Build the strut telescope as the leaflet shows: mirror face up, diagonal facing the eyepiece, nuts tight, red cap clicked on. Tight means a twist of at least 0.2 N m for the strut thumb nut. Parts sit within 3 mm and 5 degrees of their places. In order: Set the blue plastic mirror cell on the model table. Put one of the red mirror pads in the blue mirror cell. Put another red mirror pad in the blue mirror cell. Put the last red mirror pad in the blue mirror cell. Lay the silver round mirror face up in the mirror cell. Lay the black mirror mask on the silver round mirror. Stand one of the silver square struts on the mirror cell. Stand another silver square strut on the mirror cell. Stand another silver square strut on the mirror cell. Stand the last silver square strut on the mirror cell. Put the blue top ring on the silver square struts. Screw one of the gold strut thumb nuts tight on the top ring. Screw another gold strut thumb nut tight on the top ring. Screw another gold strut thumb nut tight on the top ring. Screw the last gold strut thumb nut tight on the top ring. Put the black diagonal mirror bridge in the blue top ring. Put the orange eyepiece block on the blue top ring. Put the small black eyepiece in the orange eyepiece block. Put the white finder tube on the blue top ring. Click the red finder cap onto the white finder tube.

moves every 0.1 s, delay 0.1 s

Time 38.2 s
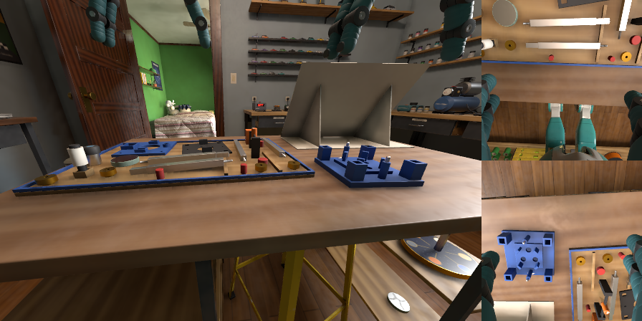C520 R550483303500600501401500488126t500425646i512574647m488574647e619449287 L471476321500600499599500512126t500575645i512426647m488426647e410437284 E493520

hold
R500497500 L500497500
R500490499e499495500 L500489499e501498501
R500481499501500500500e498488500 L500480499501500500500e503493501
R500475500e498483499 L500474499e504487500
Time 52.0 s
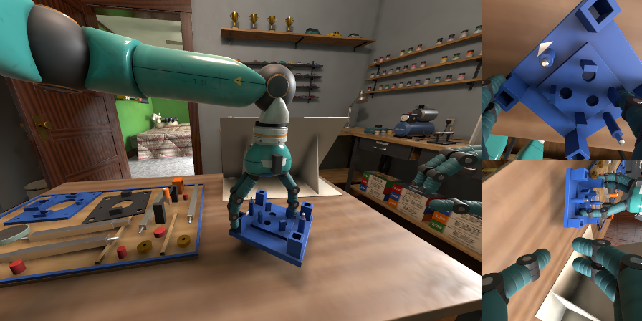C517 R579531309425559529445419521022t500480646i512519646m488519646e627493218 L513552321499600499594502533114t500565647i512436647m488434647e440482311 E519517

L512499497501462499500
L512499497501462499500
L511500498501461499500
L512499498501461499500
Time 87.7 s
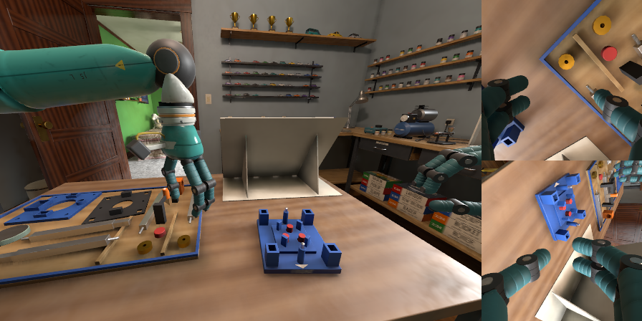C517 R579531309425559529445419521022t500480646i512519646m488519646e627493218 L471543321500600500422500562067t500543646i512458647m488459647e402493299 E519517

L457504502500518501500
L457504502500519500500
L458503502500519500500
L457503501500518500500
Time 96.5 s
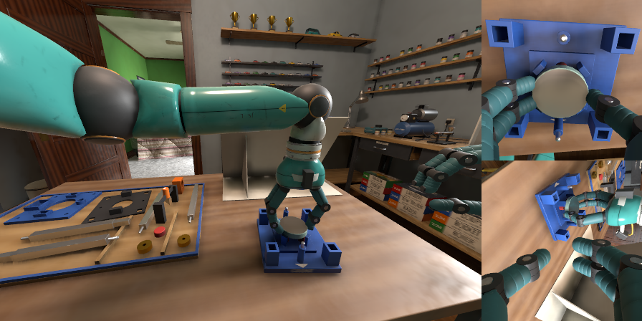C517 R577530307425559531445419522022t500480646i512519646m488519646e623493214 L527558320500600499600500499050t500533645i512466647m488467647e454499305 E519517

hold
hold
L499501499
hold
L500501500
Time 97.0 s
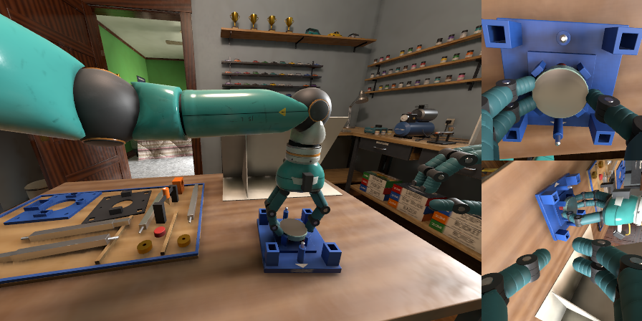C517 R577530307425559531445419522022t500480646i512519646m488519646e623493214 L527559320500600499600500499050t500533645i512466646m488467646e454500304 E519517

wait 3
Lt500492499i500507499m500507499
Lt500499500i500501500m500501500
Lt500501500i500498500m500498500
Lt500502500i500497500m500497500
Lt500503500i500496500m500496500
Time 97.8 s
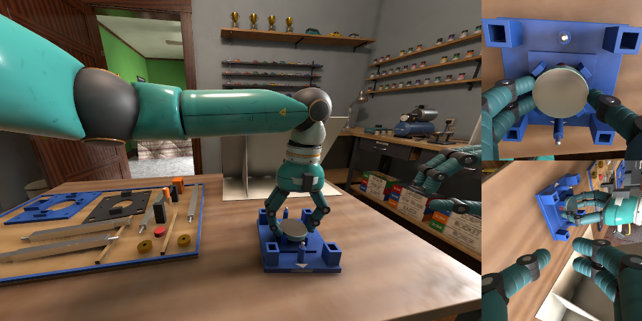C517 R577530307425559531445419522022t500480646i512519646m488519646e623493214 L527559320500600499600500499052t500535646i512465647m488466647e454500304 E519517

Lt500506500i500495500m500495500
Li500497500
hold
hold
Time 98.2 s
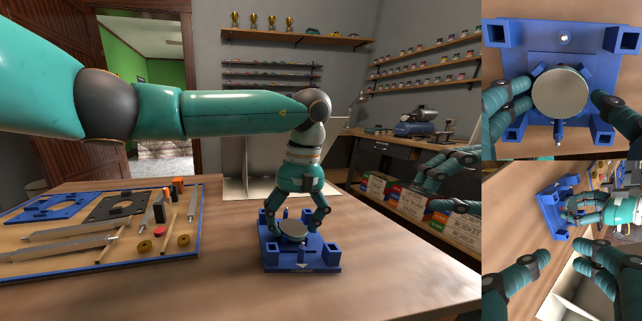C517 R577530307425559531445419522022t500480646i512519646m488519646e623493214 L527560320500600499600500499062t500540646i512460647m488461647e454500304 E519517

hold
L500496500
L500489500
L498483501500501500500t500508500i500491500m500492500
L494481502500502500500t500517500i500483500m500483500
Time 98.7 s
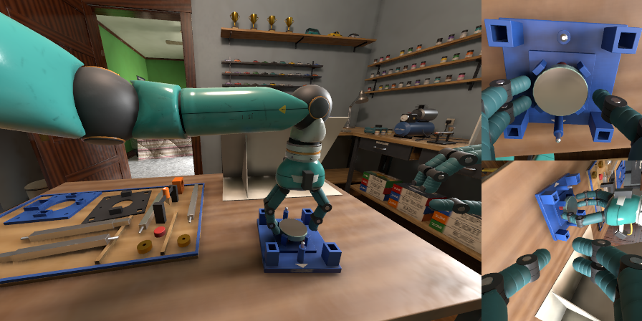C517 R577530307425559531445419522022t500480646i512519646m488519646e623493214 L527557320500600499600500499064t500541645i512460647m488460646e454499305 E519517

L484481505500504500500t500523500i500476500m500476500
L470482509500508500500t500521500i500477500m500477500
L459486512499512500500m500484499
L451490515499514500500t500509499
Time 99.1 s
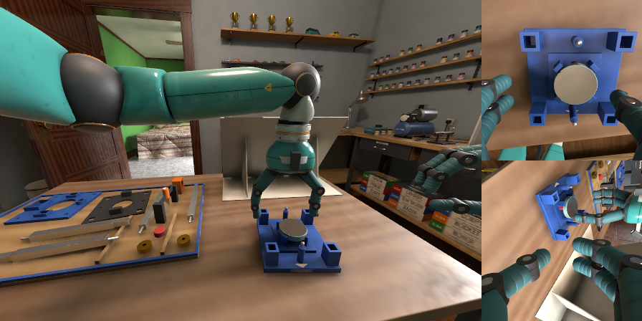C517 R577530307425559531446419522022t500480646i512519646m488519646e623493214 L520549322501600500600499492109t500563646i512437647m488437647e447495307 E519517

L448493516500516500500t500506500e452496500
L447495516500517500500t500503500i500499500m500499500
L448495515500517501500
L447495516500517501500t500499500
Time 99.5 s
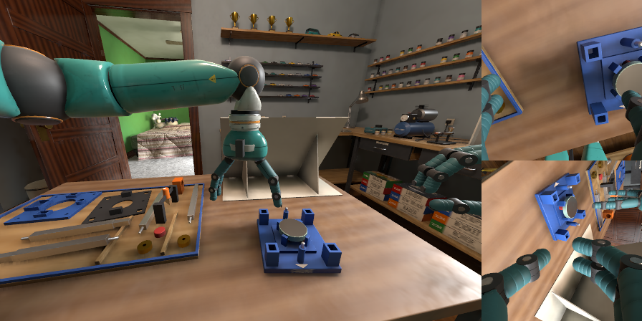C517 R579531309425559529445419521022t500480646i512519646m488519646e627493218 L499546330501600500596499471126t500573646i512430647m488429646e428493308 E519517

L447495516499517500500
L447495516499517500500
L447495516500517501500
L447495516500517501500
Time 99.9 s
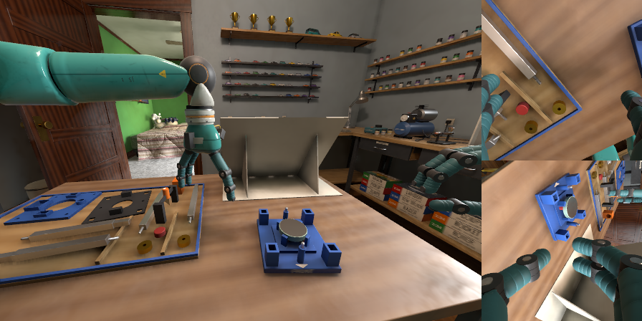C517 R579531309425559529445419521022t500480646i512519646m488519646e627493218 L476544337501600499585499448125t500572646i512429647m488429646e409488304 E519517

L448495516500517500500
L448497515500516500500
L448499515500516500500
L448502516500515500500
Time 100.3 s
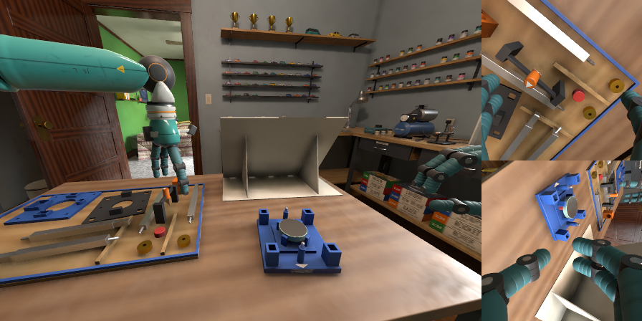C517 R579531309425559529445419521022t500480646i512519646m488519646e627493218 L453542344500600499569499428125t500572646i512429647m488429646e395482297 E519517

L448504516500515501500
L448506516500514501500
L449506515500513500500
L451506514500513500500
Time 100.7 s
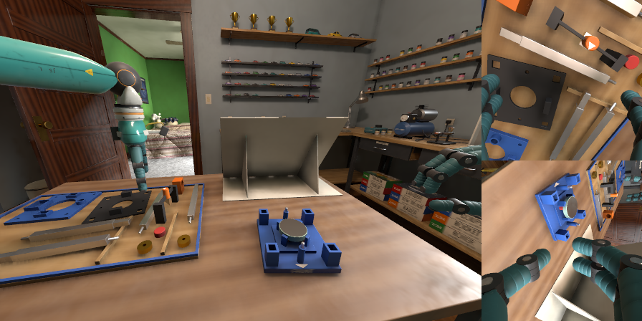C517 R579531309425559529445419521022t500480646i512519646m488519646e627493218 L430544350500600499552499414125t500572646i512429647m488429646e386479291 E519517

L459505513500511500500
L468504510500509500500
L479503506500506501500
L491501502
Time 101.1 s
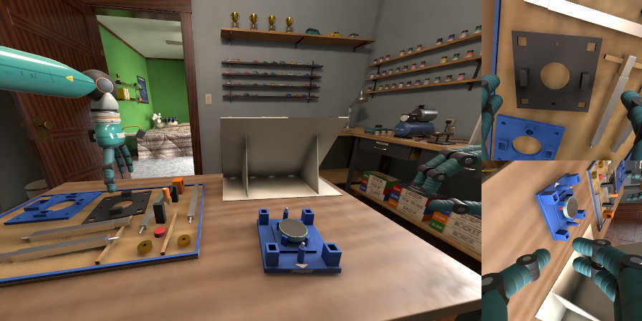C517 R579531310425559529445419521022t500480646i512519646m488519646e627493218 L412546356501600499537499407125t500572646i512429647m488429646e383478288 E519517

hold
L500500500
hold
L500507500
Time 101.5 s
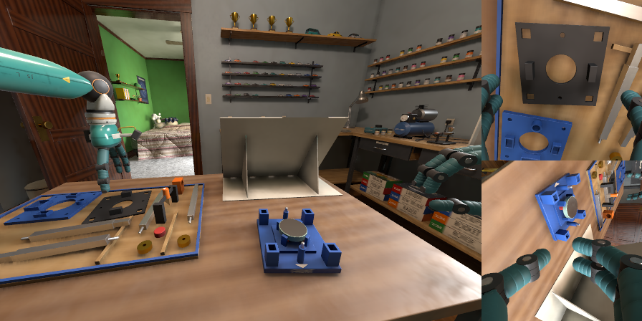C517 R579531310425559529445419521022t500480646i512519646m488519646e627493218 L410546356500600499535499406125t500572646i512429647m488429646e383478288 E519517

L500518500501499500500
L500525501
L500523500
L500520500
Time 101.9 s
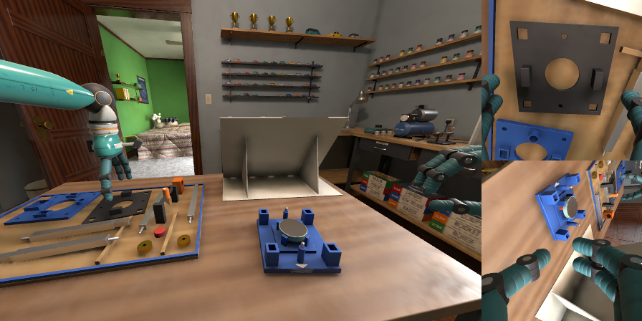C517 R579531310425559529445419521022t500480646i512519646m488519646e627493218 L410554356500600499536500407125t500572646i512429647m488429646e383481288 E519517

L500519500
L500520500
L500519500
L500514500
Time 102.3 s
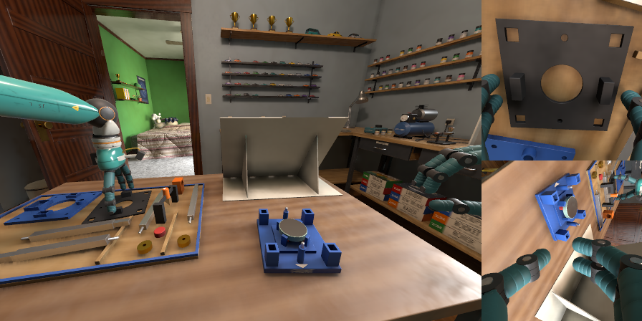C517 R579531310425559529445419521022t500480646i512519646m488519646e627493218 L410562356500600500536500407125t500572646i512429647m488429646e384485289 E519517

hold
L500501500
Lt500496500i500504500m500505500
Lt500495500i500505500
Lm500505500
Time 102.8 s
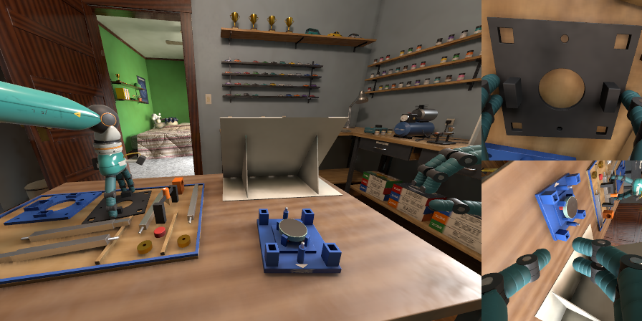C517 R579531309425559529445419521022t500480646i512519646m488519646e627493218 L410565356500600500536500407123t500571646i512430647m488430647e385487289 E519517

Lt500497500i500504500m500505500
Lt500497500i500504500m500505500
Li500504500m500505500
Lt500497500i500504500m500501500
Lt500502500i500504500
L500500500t500498500i500501500m500503500
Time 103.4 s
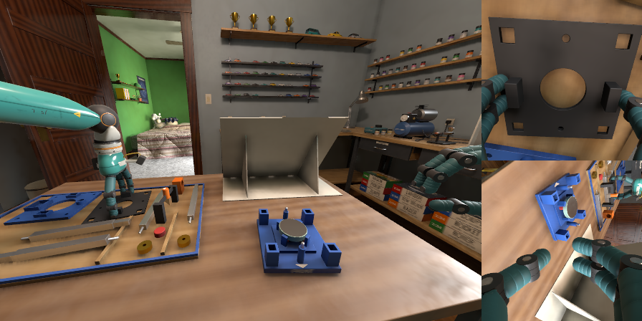C517 R579531309425559529445419521022t500480646i512519646m488519646e627493218 L410565356500600500536500407111t500566645i512439647m488438646e385487289 E519517

Lt500491502i500505501m500508501
Lt500483503i500509502m500512502
Lt500482503i500512502m500513502
Lt500482502i500513502m500515502
Li500513501
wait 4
L500493500
L500484500
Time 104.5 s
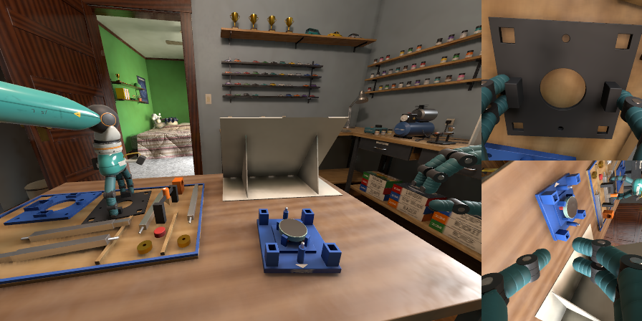C517 R579531310425559529445419521022t500480646i512519646m488519646e627493218 L410564356499600499536500407107t500563646i512440647m488440647e385487289 E519517

L500476501500498499500
L500471500500497499500
L501460500500494500500
L505452498499492500500
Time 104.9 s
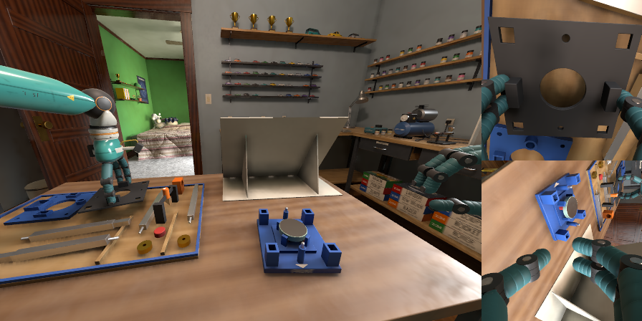C517 R579531310425559529445419521022t500480646i512519646m488519646e627493218 L410554356500600500539500408107t500563646i512440647m488440647e383482288 E519517

L518455495500488500500
L532467490500486500500
L545484487499485500500
L551498485499485500500
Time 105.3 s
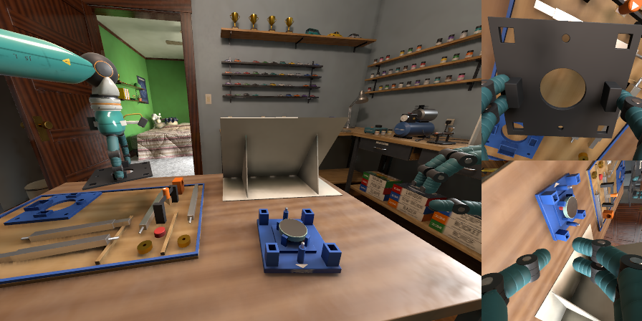C517 R579531310425559529445419521022t500480646i512519646m488519646e627493218 L420537353500600500555500417107t500563646i512440647m488440647e383475288 E519517

L553505484500486500500
L553505484500486500500
L553505485500486500500
L553506484499486500500
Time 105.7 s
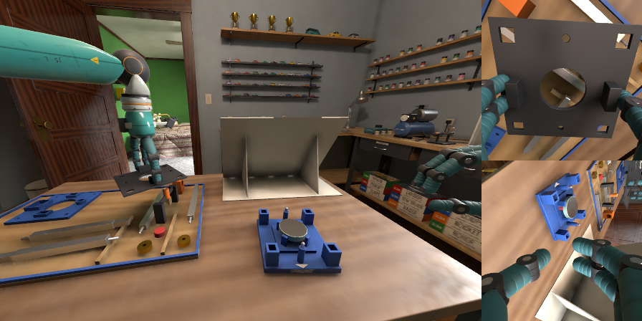C517 R579531309425559529445419521022t500480646i512519646m488519646e627493218 L443538347500600500572500430107t500563646i512440647m488440647e389479293 E519517

L554506484500486499500
L553505484500486500500
L553505484500485500500
L553505485500485500500
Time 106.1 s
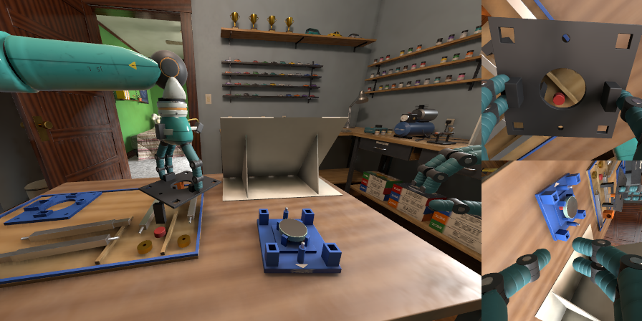C517 R579531309425559529445419521022t500480646i512519646m488519646e627493218 L466541340500600499585500447107t500563646i512440647m488440647e401484301 E519517

L553506484500486500500
L553505484500486499500
L554505484500486499500
L553506484500486500500
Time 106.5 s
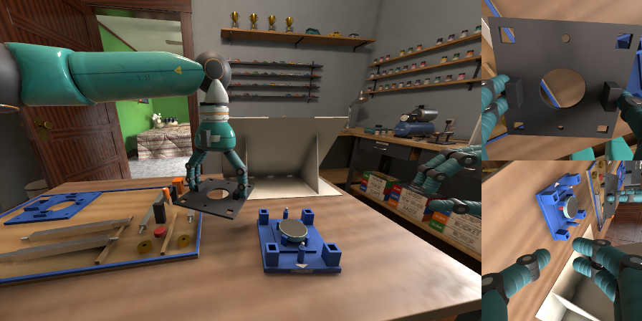C517 R579531309425559529445419521022t500480646i512519646m488519646e627493218 L489543333500600499594500467107t500563646i512440647m488440647e417489307 E519517

L553505484500486500500
L553505484500486500500
L551507485500487500500
L547508486501488499500
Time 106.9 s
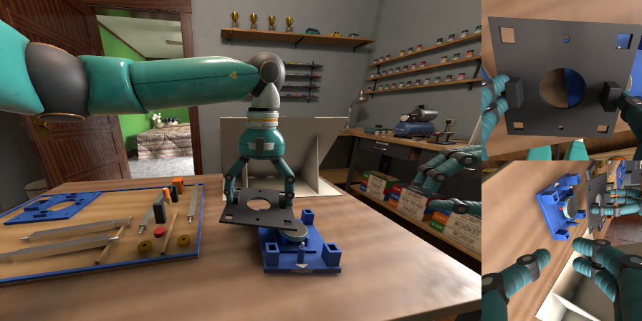C517 R579531310425559529445419521022t500480646i512519646m488519646e627493218 L512546327499600499599500487107t500563646i512440647m488440647e438493309 E519517

L539508488501490499500
L529507491500493500500
L516504495
L505501499500499499500
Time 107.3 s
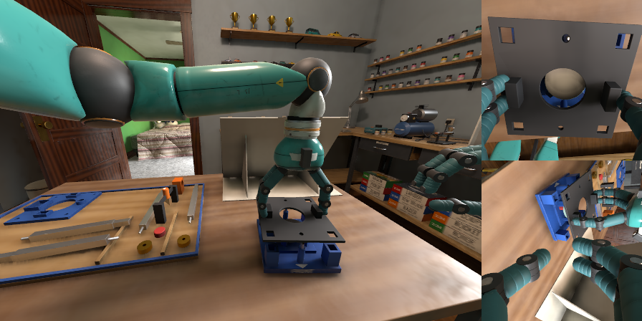C517 R579531310425559529445419521022t500480646i512519646m488519646e627493218 L528549322499600499600501500107t500563646i512440647m488440647e454494307 E519517

L500500500
hold
L500501500
L499504501
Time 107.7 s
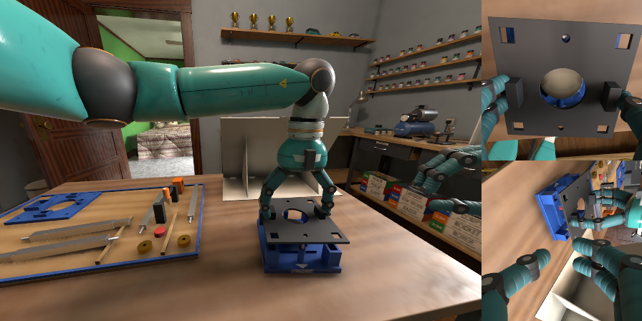C517 R579531309425559529445419521022t500480646i512519646m488519646e627493218 L528549322500600499600500501107t500563646i512440647m488440647e456494307 E519517

L498508500499500500500
L498508500
L500507500
L501506500
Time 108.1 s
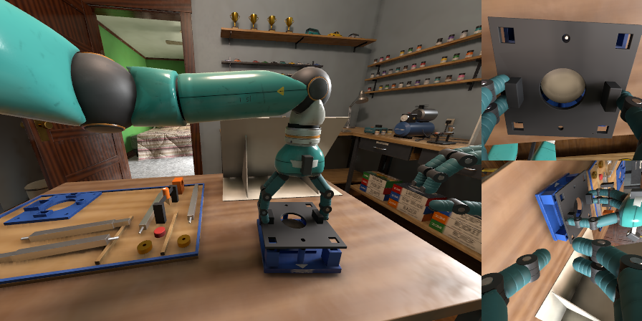C517 R579531309425559529445419521022t500480646i512519646m488519646e627493218 L528552322500600498600500501107t500563646i512440647m488440647e455496307 E519517

L500506500
L499506500
L499506500
L500504500
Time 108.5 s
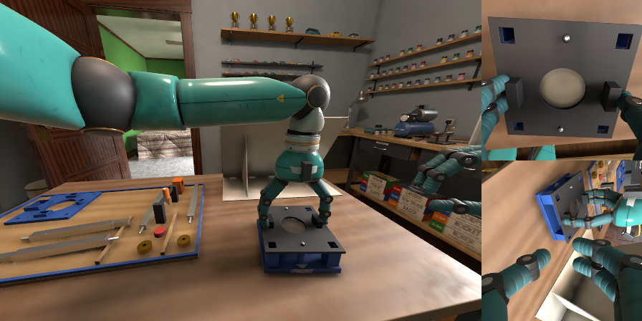C517 R579531310425559529445419521022t500480646i512519646m488519646e627493218 L528555322500600498600500501107t500563646i512440647m488440647e455497306 E519517

Li500514502
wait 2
Lt500488501i500511501m500511501
Lt500496501i500504501m500504501
Lt500501500i500499500m500499500
Lt500502500i500498500m500498500
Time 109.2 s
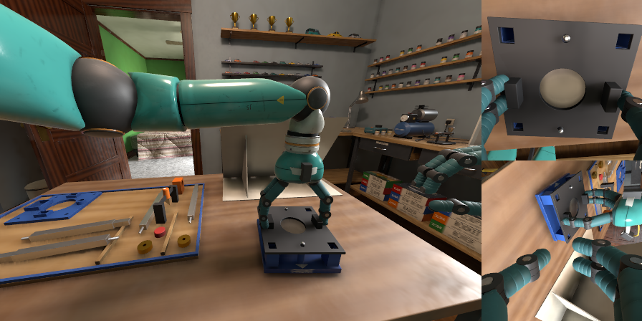C517 R579531309425559529445419521022t500480646i512519646m488519646e627493218 L528555322500600498600500501109t500565646i512438647m488438646e455497306 E519517

Lt500503500i500497500m500497500
Lt500504500i500496500m500496500
Lt500503500
Li500497500
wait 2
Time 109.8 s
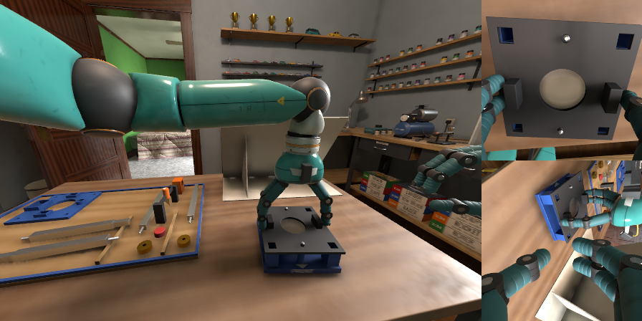C517 R579531310425559529445419521022t500480646i512519646m488519646e627493218 L528556322500600498600500501118t500569646i512433647m488434646e455497306 E519517

L500499500
L500493500
L499486500t500495500i500504500m500505500
L497483500500501500500t500487500i500512500m500513500
L492483500500503500500i500512500
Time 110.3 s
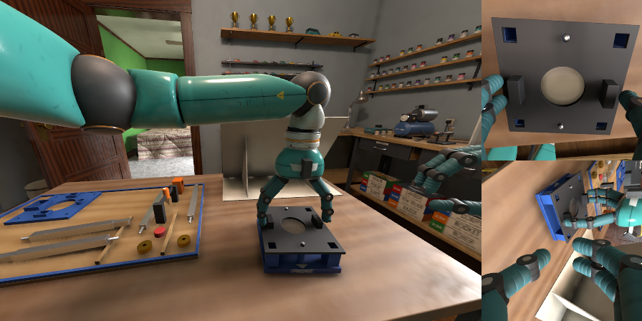C517 R579531310425559529445419521022t500480646i512519646m488519646e627493218 L528553322500600498600500501117t500568646i512434647m488435646e455496307 E519517

L480483499500506500500t500491500i500512500m500512500
L467483499500510500500t500495500i500512500m500513500
L458490498500514499500t500496500i500512500m500513500e458500503
L454496498500517499500t500494500i500512500m500512500
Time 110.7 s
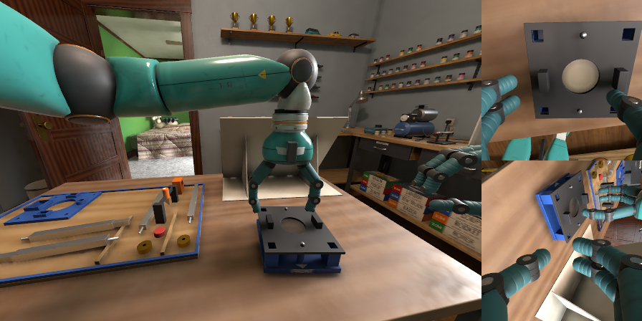C517 R579531310425559529445419521022t500480646i512519646m488519646e626493218 L519545322500600499600499492089t500555646i512449647m488450646e446493309 E519517

L452500498500518500500t500492500i500512500m500512500
L452499498500518500500t500491500i500512500m500512500
L453500497500518500500t500491500i500512500m500512500
L453500498500518499500t500491500i500512500m500512500
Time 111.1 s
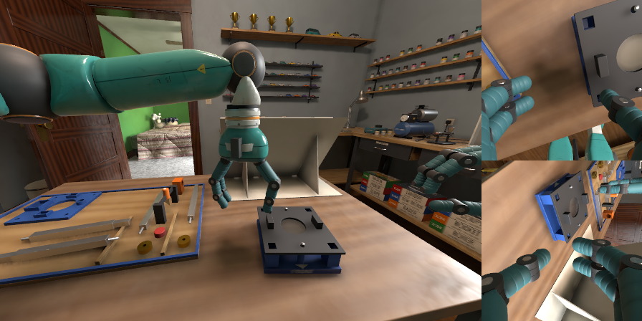C517 R579531309425559529445419521022t500480646i512519646m488519646e627493218 L499544321502600499594498466066t500547646i512463647m488465646e425493308 E519517

L452500498500518499500t500490500i500512500m500506500
L452499498500518500500t500488500i500505500m500505500
L452500497500518500500t500488500i500505500m500504500
L453500498500518500500t500488500i500502500
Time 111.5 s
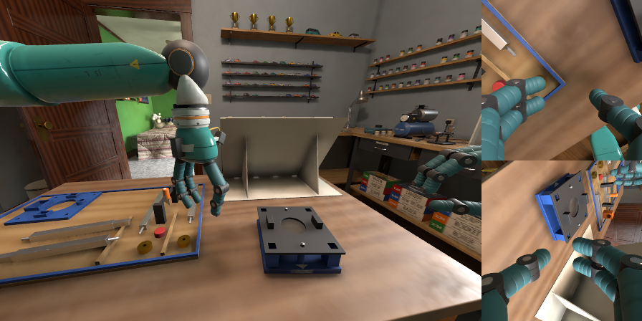C517 R579531309425559529445419521022t500480646i512519646m488519646e627493218 L478544319503600499581498442043t500536646i512476647m488475646e404489301 E519517

L453500498501518500500t500495499i500506499m500505499
L453499498501518499500t500497500i500501500m500501500
L451500497501519500500t500495499i500503500m500503500
L451501497500518500500t500490497i500505498m500506498
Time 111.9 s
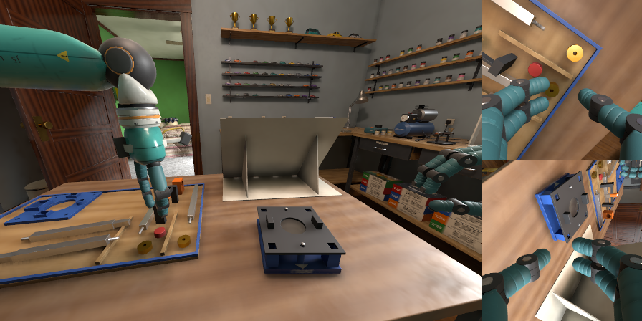C517 R579531309424559529445419521022t500480646i512519646m488519646e626493218 L457544318504600500562498422029t500526645i512480646m488479646e386481291 E519517

L449503498500518500500t500498500i500499500m500499500
L449504498501517499500
L452506498501516499500i500496501
L455506498501514500500
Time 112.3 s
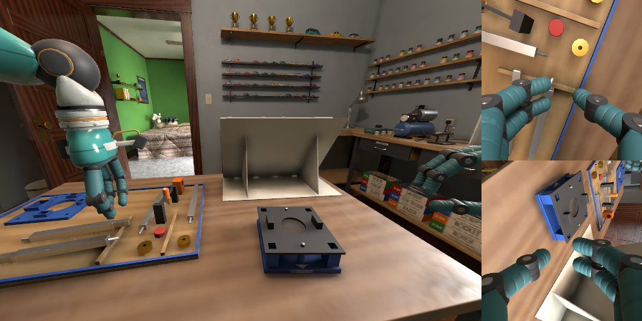C517 R579531309425559529445419521022t500480646i512519646m488519646e627493218 L436545317505600500540498408024t500521645i512480646m488480646e373469276 E519517

L464505498501511500500
L473503499500508500500
L486502500500505500500
hold
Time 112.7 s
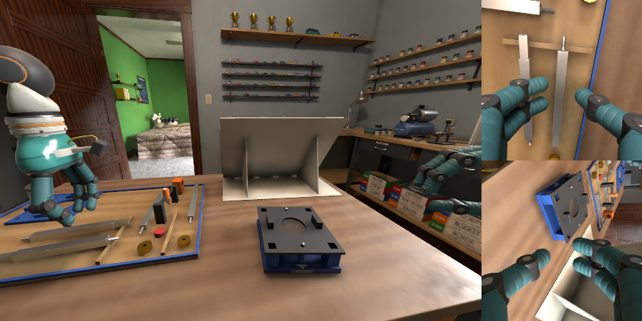C517 R579531309425559529445419521022t500480646i512519646m488519646e627493218 L420547316505600500523499403027t500522645i512479646m488479646e369458267 E519517

hold
L500500500
L499502500
L496512499
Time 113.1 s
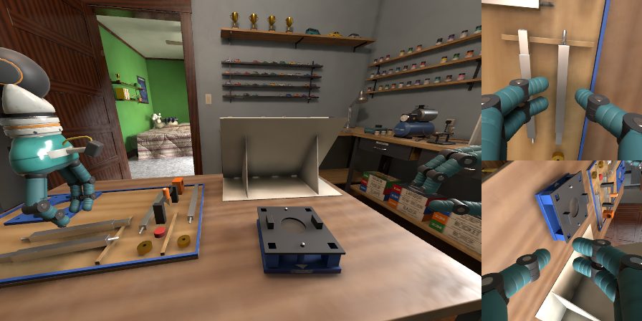C517 R579531309425559529445419521022t500480646i512519646m488519646e626493218 L419547316505600500522499402027t500523645i512478646m488479646e368458266 E519517

L494522498
L494524497
L494520498
L494518499
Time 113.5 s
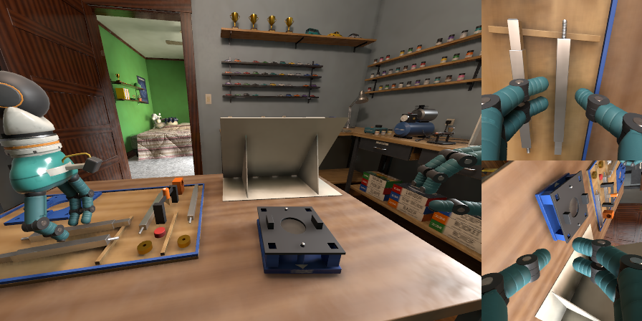C517 R579531309425559529445419521022t500480646i512519646m488519646e627493218 L416556315505600500522499402027t500523645i512478646m488479646e368461267 E519517

L495518499
L495518499
L495517499
L496510499
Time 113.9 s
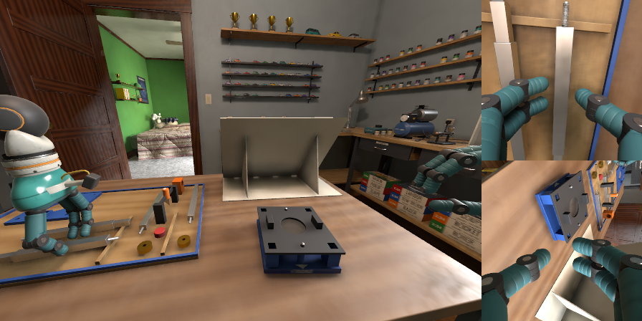C517 R579531310425559529445419521022t500480646i512519646m488519646e626493218 L414563314505600500522499402027t500523645i512478646m488479646e368465268 E519517

hold
L500500500
Lt500496500i500504500m500503500
Lt500495500m500504500
Lt500495500i500504500
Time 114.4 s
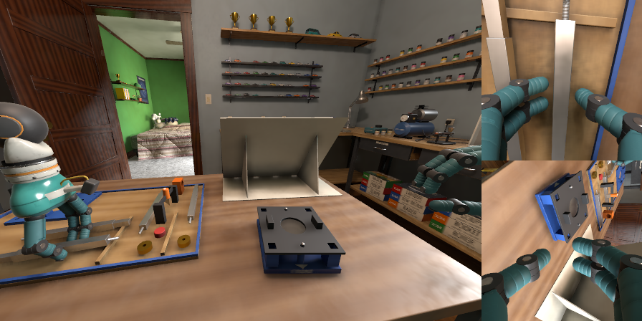C517 R579531310425559529445419521022t500480646i512519646m488519646e626493218 L413565314505600500522499402026t500522645i512479646m488479646e368466268 E519517

Lt500495500i500504500m500504500
Lt500495500i500504500m500504500
Lt500495500i500504500m500504500
Lt500499500i500505500m500504500
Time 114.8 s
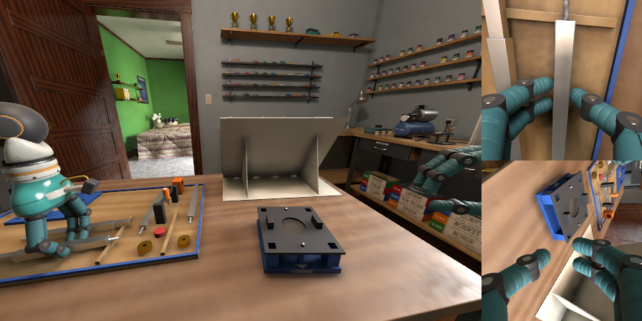C517 R579531309425559529445419521022t500480646i512519646m488519646e626493218 L413565314505600500522499402015t500516645i512484646m488484646e368466268 E519517

Lt500494498i500504499m500503499
Lt500482491i500513494m500512495
Lt500471483i500521489m500520490
Lt500470481i500523488m500523489
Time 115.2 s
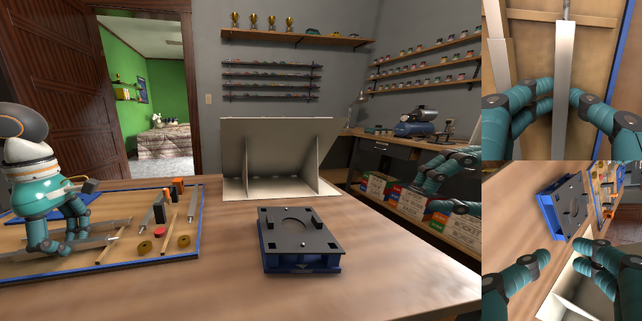C517 R579531309425559529445419521022t500480646i512519646m488519646e626493218 L413565314505600500522499402011t500513645i512486646m488486646e368466268 E519517

Li500524489m500523489
Lt500471483
hold
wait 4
L500493500
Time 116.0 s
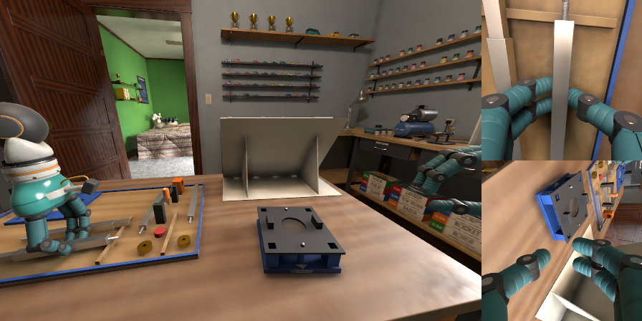C517 R579531309425559529445419521022t500480646i512519646m488519646e626493218 L413565314505600500522499402010t500512644i512486646m488486646e368466268 E519517

L500485500
L501482500
L504483499
L513482500500500497500
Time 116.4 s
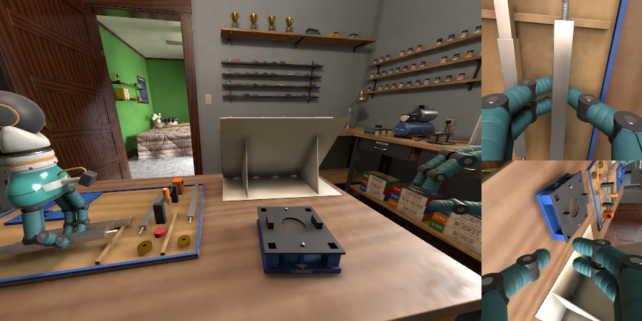C517 R579531309425559529445419521022t500480646i512519646m488519646e627493218 L414560314505600501522499402010t500512644i512486646m488486646e368462267 E519517

L524480499500501493500
L535480498500501489500
L543481497501501486500
L547482497501502484500
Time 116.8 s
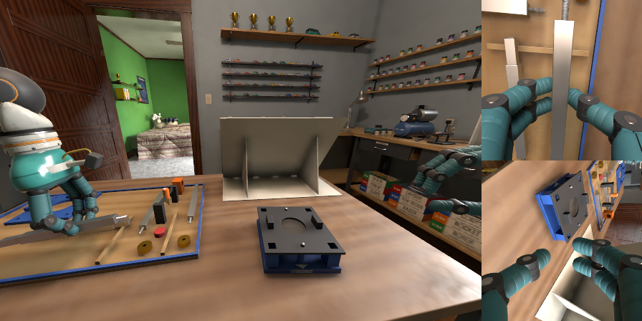C517 R579531309425559529445419521022t500480646i512519646m488519646e627493218 L423552314515599501521498402010t500512644i512486646m488486646e368459266 E519517

L548483498501502483500t500472484i500524488m500524489
L548484498501502482500
L548484497502502482500
L548484497502501483500e503510507
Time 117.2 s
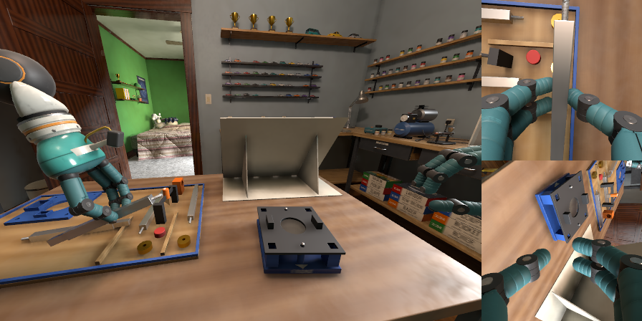C517 R579531310425559529445419521022t500480646i512519646m488519646e626493218 L445544313539592502517495402010t500512644i512486646m488486646e369462268 E519517

L548483497502501483500e503512509
L548483497502502482500e504516510
L547485497501502482500e506520512
L548483497502501483500e506523512
